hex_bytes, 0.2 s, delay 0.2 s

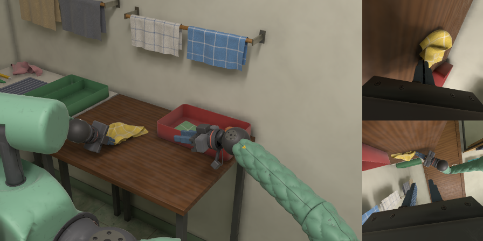R 11 717 1195, -81 24 54, -56 0 -83, 30. L -265 875 1409, 43 61 66, 33 -79 52, 2. Camera 903, 1 48 88, 100 -2 0

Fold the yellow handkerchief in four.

800800800800800800B9B7F883E7F083B801801F90
